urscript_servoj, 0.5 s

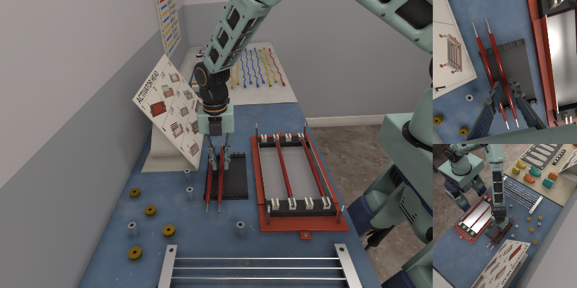R joints -6 50 -33 102 41 41 41, 502 -162 57, 0 0 -100, -100 2 0, 21. Torso joints 404. Base. Camera 451 459 564, 8 -82 -57, -100 -4 -8
servoj([-0.1015, 0.8786, -0.5793, 1.7746, 0.7101, 0.7100, 0.7144])
rq_move(217)
set_torso([0.404])
set_base([0.000, 0.000, 0.0000])

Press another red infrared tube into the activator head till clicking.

servoj([-0.0791, 0.9177, -0.5473, 1.7691, 0.7351, 0.6705, 0.6950])
set_base([0.000, 0.000, -0.0001])
